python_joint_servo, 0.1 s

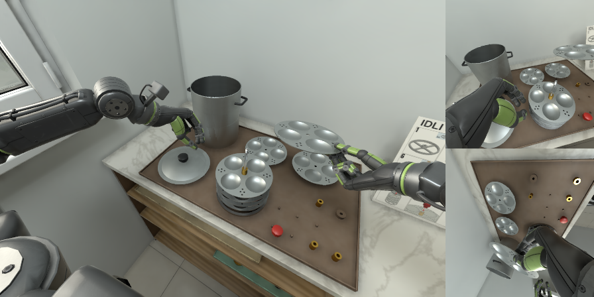R joints 50 48 -41 123 -115 63 13, 514 -92 1129, 68 73 4, 2 4 -100, 0, tips 15 41 124, 19 52 124, 6 51 125, -10 43 56, -22 42 51. L joints 75 85 -66 124 88 -52 51, 430 257 1099, 0 -50 -87, -100 -1 0, 12, tips 15 -34 124, 24 -60 125, 6 -60 125, -10 -40 66, -22 -39 59. Torso joints 466. Base. Camera 99 34 1441, 67 29 -68, 40 -92 0
right.servo_j([0.881, 0.843, -0.711, 2.148, -2.010, 1.099, 0.235])
right.gripper.move(0.000)
right.move_thumb(0.015, 0.041, 0.124)
right.move_index(0.019, 0.052, 0.124)
right.move_middle(0.006, 0.051, 0.125)
right.move_ring(-0.010, 0.043, 0.056)
right.move_little(-0.022, 0.042, 0.051)
left.servo_j([1.305, 1.481, -1.152, 2.169, 1.539, -0.914, 0.899])
left.gripper.move(0.012)
left.move_thumb(0.015, -0.034, 0.124)
left.move_index(0.024, -0.060, 0.125)
left.move_middle(0.006, -0.060, 0.125)
left.move_ring(-0.010, -0.040, 0.066)
left.move_little(-0.022, -0.039, 0.059)
torso.move(0.466)
base.move(0.000, 0.000, 0.000)

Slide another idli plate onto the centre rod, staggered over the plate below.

right.servo_j([0.882, 0.842, -0.710, 2.147, -2.010, 1.098, 0.235])
right.move_thumb(0.019, 0.078, 0.103)
right.move_index(0.020, 0.037, 0.117)
right.move_middle(0.004, 0.034, 0.114)
right.move_little(-0.021, 0.041, 0.052)
left.move_thumb(0.015, -0.033, 0.124)
left.move_ring(-0.010, -0.040, 0.065)
left.move_little(-0.021, -0.039, 0.059)
base.move(0.000, 0.001, -0.001)
